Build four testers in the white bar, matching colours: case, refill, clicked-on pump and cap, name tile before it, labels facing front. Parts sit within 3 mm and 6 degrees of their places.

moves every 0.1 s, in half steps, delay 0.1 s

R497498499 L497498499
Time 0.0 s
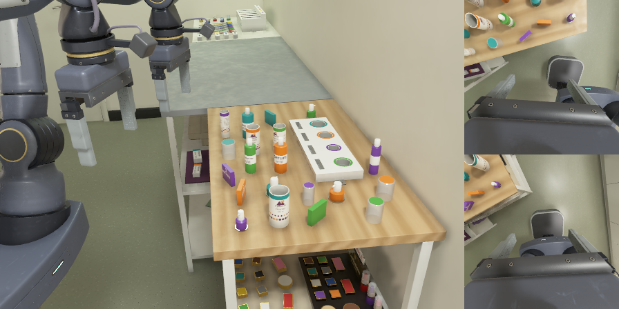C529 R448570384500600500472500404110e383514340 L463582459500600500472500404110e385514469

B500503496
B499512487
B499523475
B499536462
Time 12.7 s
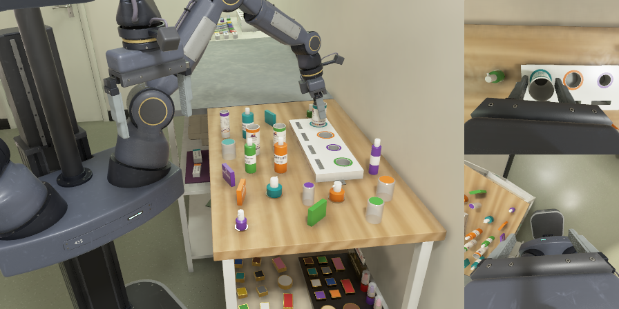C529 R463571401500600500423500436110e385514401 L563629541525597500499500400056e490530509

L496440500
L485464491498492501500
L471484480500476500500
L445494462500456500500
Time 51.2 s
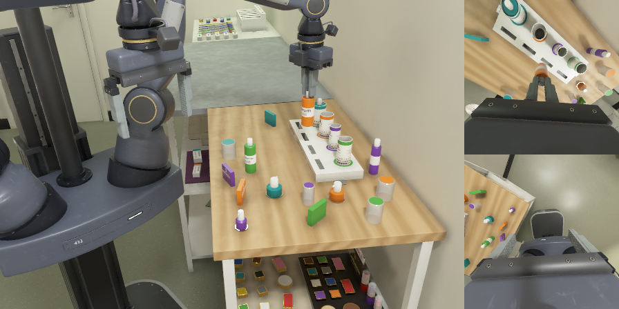C529 R463571401500600500423500436110e385514401 L548597505500600500552500415013e472517501

L568492570502564499500
L542498544501542497500
L517500518501520497500
L503504505
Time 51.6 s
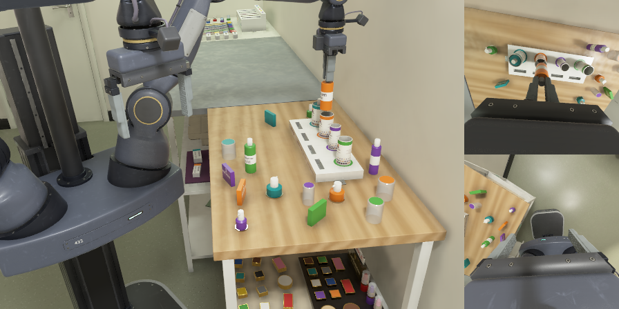C529 R463571401500600500423500436110e384514401 L562594520500600499510499401013e486525503

L498510501
L497508499500500500500
L497502499
hold
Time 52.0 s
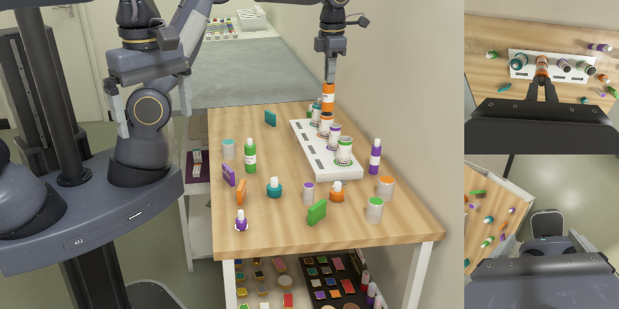C529 R463571401500600500423500436110e384514401 L563596520500600500507500400013e487526504

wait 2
L497502499
L497506497
L497510497
L496510500
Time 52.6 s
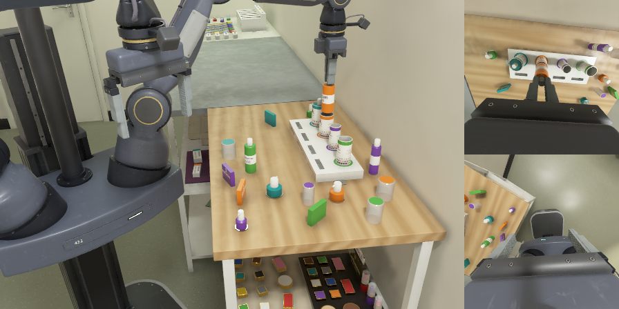C529 R463570401500600500423500436110e385514401 L563597520500600500507500400013e487526504

L496514500
L498518501
L498522501
L498526501
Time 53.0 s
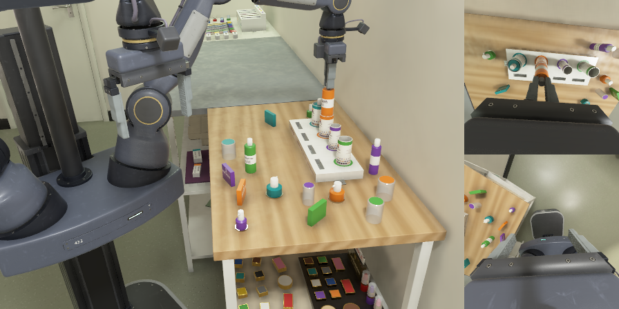C529 R463570401500600500423500436110e385514401 L563600520500600500507500400013e487526504

L498528501
hold
L496516500
hold
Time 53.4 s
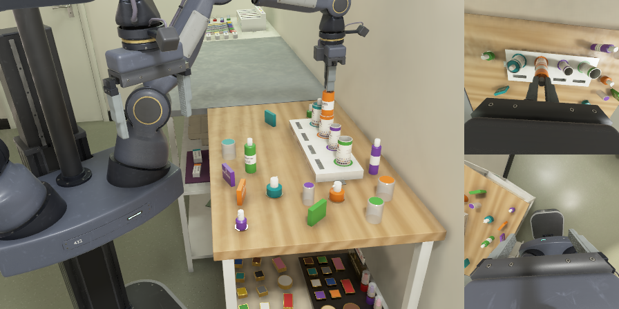C529 R463571400500600500423500436110e385514401 L563602520501600500507500400013e488526504

hold
L498534501
L498552501
L496566500
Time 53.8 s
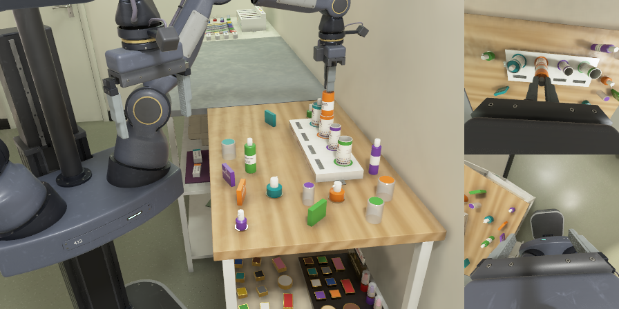C529 R463571400500600500423500436110e385514401 L563603520501600500507500400013e488526504

L496568500
L496566500
L496562502
L496556500
